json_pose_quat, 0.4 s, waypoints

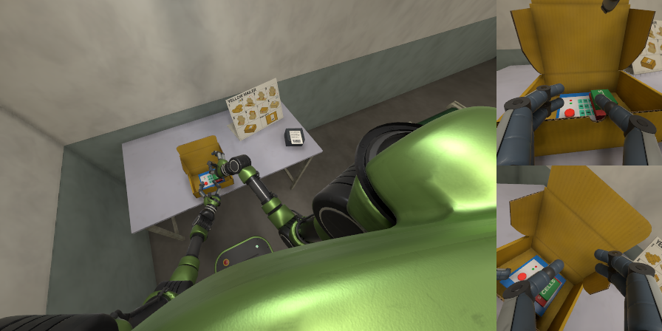R 587 -48 226, 87 20 -46, 45 -70 55, 45, tips 0 -31 145, 12 30 146, -12 31 146. L 536 21 89, 99 -11 -12, -12 -99 -11, 45, tips 0 32 145, 12 -30 147, -12 -30 146. Base. Camera 87 -26 972, 45 -21 -87, -42 -91 0
{"right": {"position": [0.587, -0.048, 0.226], "rotation": [0.114, 0.769, 0.371, 0.509], "gripper": 0.045, "thumb": [0.000, -0.031, 0.145], "index": [0.012, 0.030, 0.146], "middle": [-0.012, 0.031, 0.146]}, "left": {"position": [0.536, 0.021, 0.089], "rotation": [0.002, -0.742, 0.083, -0.665], "gripper": 0.045, "thumb": [0.000, 0.032, 0.145], "index": [0.012, -0.030, 0.147], "middle": [-0.012, -0.030, 0.146]}, "base": [0.000, 0.000, 0.000]}

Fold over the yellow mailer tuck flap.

{"right": {"position": [0.624, -0.043, 0.293], "rotation": [0.261, 0.605, 0.639, 0.398], "gripper": 0.052, "thumb": [0.000, -0.036, 0.145], "index": [0.012, 0.034, 0.146], "middle": [-0.012, 0.034, 0.146]}, "left": {"position": [0.531, 0.024, 0.074], "rotation": [0.013, -0.742, 0.089, -0.664], "gripper": 0.055, "thumb": [0.000, 0.043, 0.146], "middle": [-0.012, -0.030, 0.147]}}
